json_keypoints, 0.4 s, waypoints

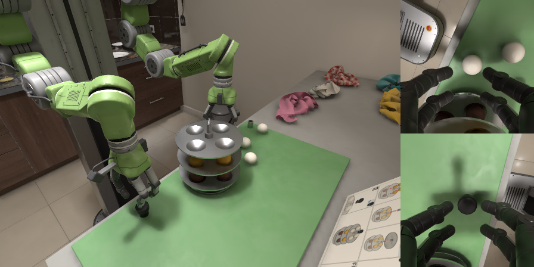R 481 -158 93, 0 0 -100, -98 -18 0, 35, tips 19 -25 147, 18 26 147, -18 25 147, -18 -25 147. L 453 209 112, 0 -3 -100, 89 45 -1, 37, tips 19 27 147, 18 -26 146, -18 -27 146, -18 26 147. Base. Camera 852 -306 503, -59 60 -55, 73 68 -3
{"right": {"points": [481.0, -157.5, 213.4, 507.7, -152.6, 93.3, 453.9, -162.5, 93.4], "thumb": [18.5, -25.2, 147.1], "index": [18.4, 25.5, 146.7], "middle": [-18.4, 25.3, 146.9], "ring": [-18.4, -25.2, 146.9]}, "left": {"points": [453.0, 212.5, 231.9, 479.1, 222.1, 111.7, 427.9, 196.4, 112.2], "thumb": [18.6, 26.9, 146.5], "index": [18.4, -26.4, 146.3], "middle": [-18.4, -26.5, 146.1], "ring": [-18.4, 26.4, 146.5]}, "base": [0.0, 0.0, 0.000]}

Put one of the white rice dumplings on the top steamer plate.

{"right": {"points": [480.4, -157.8, 213.7, 507.2, -152.7, 93.6, 453.1, -162.7, 93.7], "index": [18.4, 26.4, 146.6], "middle": [-18.4, 25.2, 147.0], "ring": [-18.4, -25.7, 146.8]}, "left": {"points": [460.6, 214.3, 164.9, 487.2, 225.6, 44.9, 434.4, 203.1, 44.8], "thumb": [18.6, 26.8, 146.5], "index": [18.4, -27.1, 146.3], "middle": [-18.4, -26.6, 145.9], "ring": [-18.4, 26.0, 146.5]}, "base": [0.1, 0.1, 0.000]}
